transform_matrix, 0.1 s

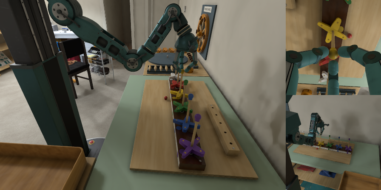R 585 19 207, -1 4 -100, -92 39 3, 20, tips 0 -18 152, 16 9 152, -16 9 153. Base. Camera 476 -694 476, -10 85 -51, 99 11 -1
matrix: -0.388 -0.921 -0.010 0.585 -0.921 0.388 0.041 0.019 -0.034 0.025 -0.999 0.207; gripper: 0.020; thumb: 0.000 -0.018 0.152; index: 0.016 0.009 0.152; middle: -0.016 0.009 0.153
base: 0.000 0.000 0.000

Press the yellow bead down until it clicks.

matrix: -0.388 -0.922 -0.004 0.586 -0.922 0.388 0.009 0.019 -0.007 0.007 -1.000 0.219; gripper: 0.011; thumb: 0.000 -0.014 0.152; index: 0.011 0.007 0.152; middle: -0.012 0.006 0.153
